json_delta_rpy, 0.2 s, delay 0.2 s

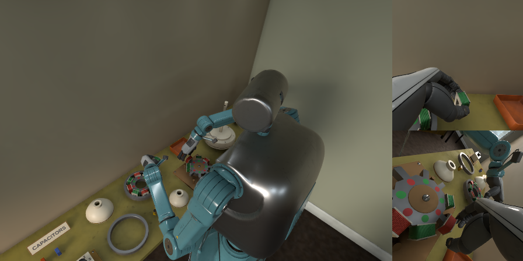R 438 -52 826, 23 -12 -97, 6 99 -11, 36, tips 14 23 124, 20 75 126, 4 74 126. L 519 93 841, 18 -74 -64, -97 -24 0, 25, tips 16 -26 124, 21 -66 125, 4 -66 125. Base. Camera -104 570 1733, 47 -59 -65, -74 -67 8

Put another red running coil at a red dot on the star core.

{"right": {"position": {"x": -0.1, "y": 0.2, "z": -0.5}, "rotation": {"roll": 0.3, "pitch": 0.7, "yaw": -0.2}, "grip": 0.35, "thumb": {"thumb_x": -0.1, "thumb_y": 3.0, "thumb_z": 0.0}, "index": {"index_x": -0.1, "index_y": -3.6, "index_z": 0.1}, "middle": {"middle_x": 0.5, "middle_y": -3.6, "middle_z": 0.3}}, "left": {"grip": 0.11}}
